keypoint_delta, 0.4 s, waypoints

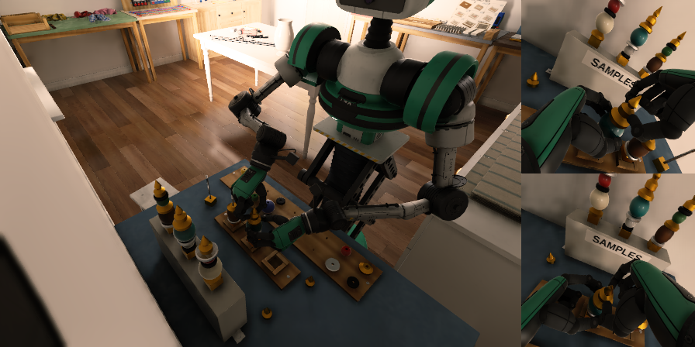R -17 570 475, 14 96 -23, -80 -3 -60, 10, tips 15 30 107, 17 64 109, 7 45 62, -10 43 56, -22 42 51. L -14 607 470, -82 33 46, 49 -1 87, 38, tips 15 -17 125, 24 -70 125, 6 -69 125, -10 -43 56, -22 -42 51. Base. Camera 702, 0 66 76, 100 -1 0

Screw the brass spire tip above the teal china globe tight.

R501500499509501508490500494t500490501i499509499m500499505r500499502l500499504 L499499502493501487507500512t503469492i498517495m500513495r500500500l501501501 B500500500
